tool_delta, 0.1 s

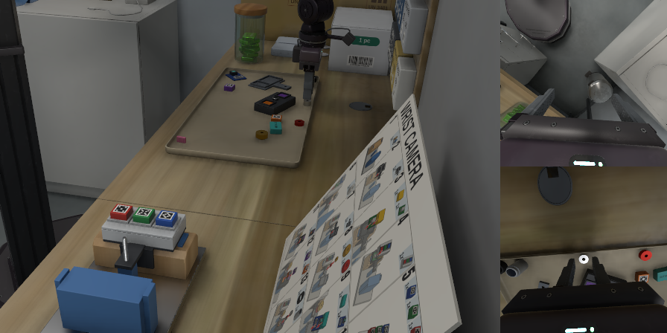R 162 461 1272, 0 100 0, -19 0 -98, 32. L -314 276 1804, 0 100 0, -48 0 88, 110. Base. Camera 1251, 2 47 88, 100 -3 0

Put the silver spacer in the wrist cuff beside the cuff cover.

R500499516500500500500 L500500500 B500500500
